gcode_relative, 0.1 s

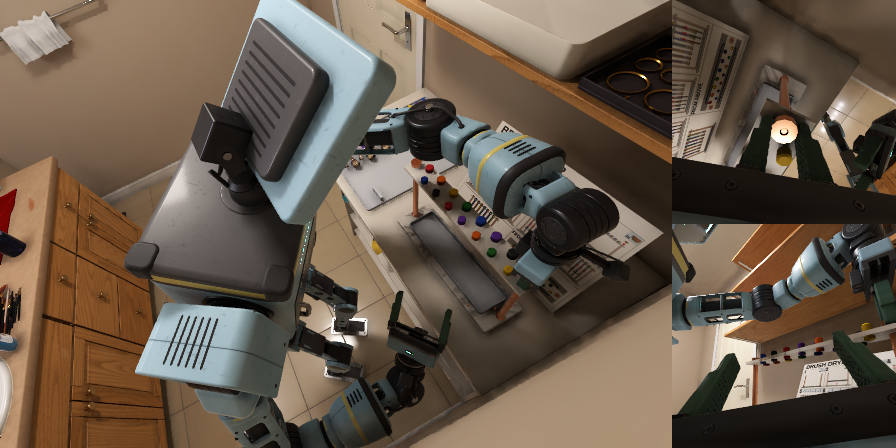R 356 -74 196, 18 71 68, 93 -35 13, 99. L 553 -27 270, 0 0 -100, -67 -75 0, 25. Base. Camera 339 -307 906, -24 51 -82, 97 14 -20

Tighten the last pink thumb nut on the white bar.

T2 G91 G1 X0.1 Y0.4 Z-0.1 A0.0 B0.1 C-0.2 S0.0
